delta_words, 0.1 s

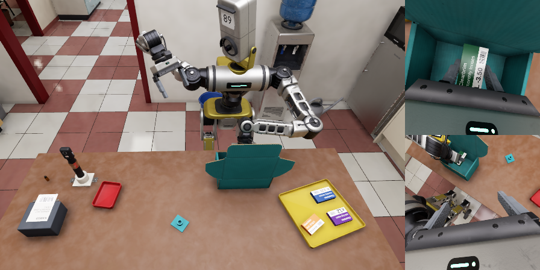R -98 576 816, 42 82 -39, -67 0 -74, 110. L 208 874 625, 3 87 -49, -100 0 -5, 53. Base. Camera 947, 2 72 69, 100 -2 0

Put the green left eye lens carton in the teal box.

L down 34 away 1 tipaway 0 close 9 B500500500
